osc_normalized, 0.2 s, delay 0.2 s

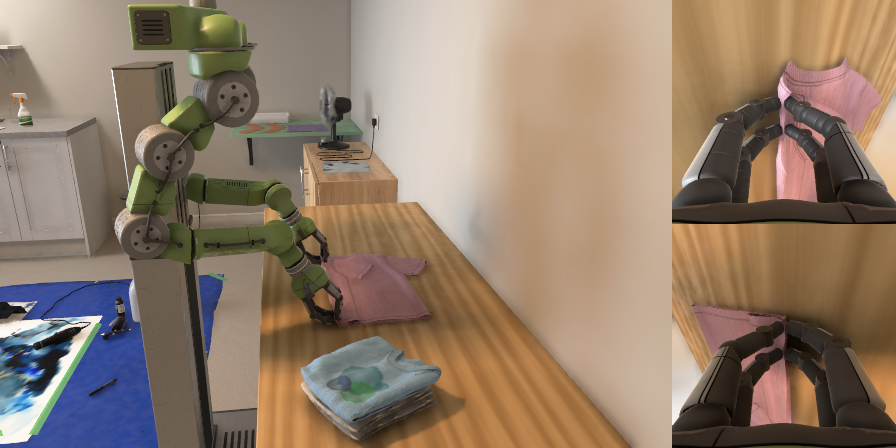R 305 -161 23, 53 0 -85, -85 1 -53, 0, tips 18 -7 147, 18 9 147, -18 7 147, -18 -9 147. L 308 200 24, 53 0 -85, 85 -1 53, 0, tips 19 6 148, 18 -10 147, -18 -8 147, -18 8 148. Base. Camera 168 -1335 688, 11 93 -34, 99 -12 -1

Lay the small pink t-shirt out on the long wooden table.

[0.000, 0.000, 0.000, 0.000, 0.000, 0.000, 1.00, 0.000, 0.000, 0.000, 0.000, 0.000, 0.000, 0.000, 0.000, 0.000, 0.000, 0.000, 0.000, 0.000, 0.000, 0.000, 0.000, 0.000, 0.000, 1.00, 0.000, 0.000, 0.000, 0.000, 0.000, 0.000, 0.000, 0.000, 0.000, 0.000, 0.000, 0.000, 0.000, 0.000, 0.000]
